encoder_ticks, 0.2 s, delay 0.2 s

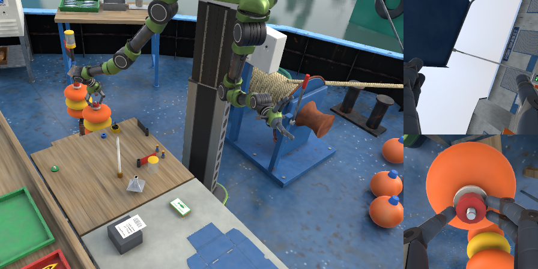R joints 81 29 37 -28 -95 -41, 100 -685 871, 0 0 -100, 82 -57 0, 41, tips 0 -29 145, 12 29 146, -12 29 146. L joints 44 -20 141 1 -35 -1, 403 523 1431, 59 55 59, 43 40 -81, 126, tips 0 75 145, 12 -74 147, -12 -74 147. Torso joints 838. Base. Camera 1544 608 2178, -73 -28 -63, -42 90 10
2972,2377,2465,1730,967,1576,41,0,-29,145,12,29,146,-12,29,146,2544,1818,3651,2057,1651,2040,126,0,75,145,12,-74,147,-12,-74,147,838,0,0,2048

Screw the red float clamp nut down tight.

2946,2278,2626,1604,1089,1285,43,0,-31,145,12,30,146,-12,30,146,2545,1819,3650,2060,1651,2039,126,0,75,145,12,-74,147,-12,-74,147,838,0,0,2048
